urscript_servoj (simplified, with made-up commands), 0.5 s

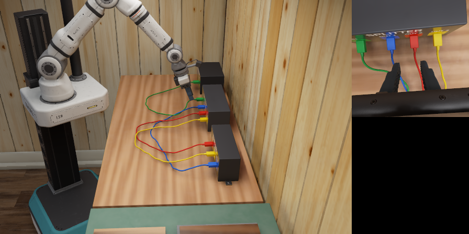R joints -57 37 102 1 20 0, 390 519 135, 18 29 -94, 84 -54 0, 35. Torso joints 539. Base. Camera 1619 -412 935, -71 49 -51, 57 82 0
servoj([-1.0032, 0.6532, 1.7885, 0.0095, 0.3567, -0.0042])
rq_move(175)
set_torso([0.539])
set_base([0.000, 0.000, 0.0000])

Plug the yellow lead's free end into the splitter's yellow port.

servoj([-1.1957, 0.5141, 1.9147, -0.1579, 0.3819, 0.3328])
set_base([0.000, 0.000, 0.0002])
